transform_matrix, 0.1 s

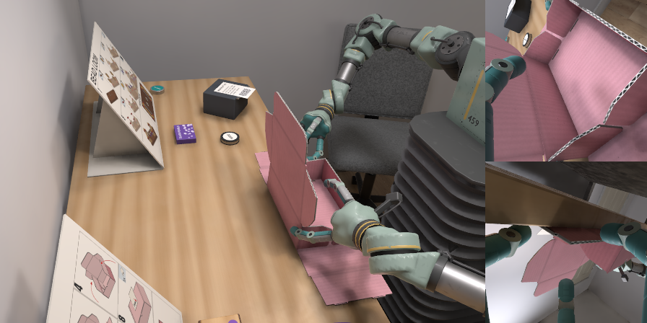R 425 -271 22, 69 71 -18, -69 71 17, 73, tips 0 -45 147, 38 22 146, -38 22 147. L 484 60 83, -1 -92 -39, -89 18 -42, 137, tips 0 89 142, 45 -26 152, -70 -57 140. Base. Camera 850 680 675, -21 -79 -57, -97 23 4
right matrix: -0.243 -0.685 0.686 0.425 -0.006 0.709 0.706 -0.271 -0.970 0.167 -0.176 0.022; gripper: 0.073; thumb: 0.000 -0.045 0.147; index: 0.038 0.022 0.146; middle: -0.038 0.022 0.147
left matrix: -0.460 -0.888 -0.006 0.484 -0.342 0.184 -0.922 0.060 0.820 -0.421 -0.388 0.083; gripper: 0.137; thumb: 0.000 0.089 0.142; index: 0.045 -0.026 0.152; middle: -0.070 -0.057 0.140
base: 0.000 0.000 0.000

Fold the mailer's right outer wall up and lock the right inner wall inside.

right matrix: -0.249 -0.680 0.689 0.448 0.002 0.711 0.703 -0.269 -0.968 0.176 -0.176 0.028; index: 0.038 0.023 0.147; middle: -0.038 0.023 0.147
left matrix: -0.466 -0.885 -0.005 0.482 -0.331 0.179 -0.927 0.058 0.821 -0.431 -0.376 0.076; gripper: 0.122; thumb: 0.000 0.070 0.148; middle: -0.052 -0.025 0.150
